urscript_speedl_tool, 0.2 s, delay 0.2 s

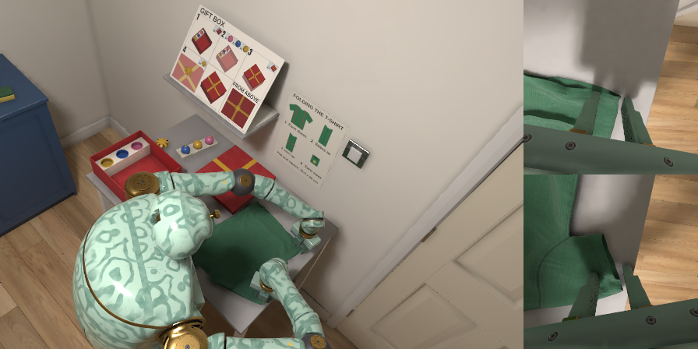R 220 1303 512, 0 100 1, 93 1 -37, 34. L 367 1303 718, 1 100 -1, 65 -1 -76, 31. Base. Camera 2097, 13 77 63, 99 -16 0

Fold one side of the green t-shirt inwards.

speedl(in_tool([-0.004, -0.013, -0.001, 0.03, 0.00, 0.00]), a=5) # right
rq_move(226) # right
speedl(in_tool([-0.002, -0.013, 0.000, 0.02, 0.01, -0.01]), a=5) # left
rq_move(227) # left
set_base([0.000, 0.000, 0.00])
